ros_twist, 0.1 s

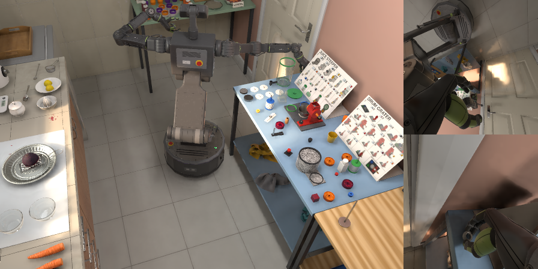R 285 -812 24, 0 0 -100, -31 -95 0, 18, tips 15 29 124, 24 62 125, 6 62 125, -10 41 57, -21 40 52. L 401 165 298, 42 -91 -2, 47 19 86, 61, tips 15 -9 124, 24 -84 125, 6 -85 125, -10 -40 66, -22 -39 60. Base. Camera -1928 -270 1569, 69 7 -72, 11 -99 0

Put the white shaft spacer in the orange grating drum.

right_twist: {linear: {x: 0.006, y: 0.005, z: 0.092}, angular: {x: 0.00, y: 0.00, z: 0.00}}
right_gripper: {position: 0.003}
right_thumb: {thumb_x: 0.000, thumb_y: 0.000, thumb_z: 0.000}
right_index: {index_x: 0.000, index_y: 0.000, index_z: 0.000}
right_middle: {middle_x: 0.000, middle_y: 0.000, middle_z: 0.000}
right_ring: {ring_x: 0.004, ring_y: 0.017, ring_z: -0.003}
right_little: {little_x: -0.004, little_y: 0.008, little_z: -0.009}
left_twist: {linear: {x: 0.000, y: 0.000, z: 0.000}, angular: {x: 0.00, y: 0.00, z: 0.00}}
left_gripper: {position: 0.061}
left_thumb: {thumb_x: 0.000, thumb_y: 0.000, thumb_z: 0.000}
left_index: {index_x: 0.000, index_y: 0.000, index_z: 0.000}
left_middle: {middle_x: 0.000, middle_y: 0.000, middle_z: 0.000}
left_ring: {ring_x: 0.000, ring_y: 0.000, ring_z: 0.000}
left_little: {little_x: 0.000, little_y: 0.000, little_z: 0.000}
cmd_vel: {linear: {x: 0.000, y: 0.000}, angular: {z: 0.00}}
